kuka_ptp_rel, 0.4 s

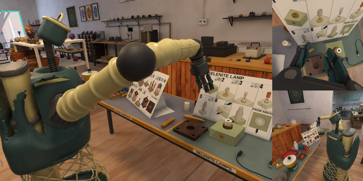R joints 144 50 43 99 -74 -71 -133, 795 -375 237, 34 -7 -94, -17 -99 1, 51. Torso joints 462. Base. Camera 96 -1101 593, 35 87 -35, 92 -39 -7

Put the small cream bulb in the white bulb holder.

PTP_REL {A1 -0.06, A2 -0.17, A3 0.04, A4 -0.11, A5 0.08, A6 0.02, A7 0.03}
SET_base({forward 0.0, left 0.0, turn_left 11.18})
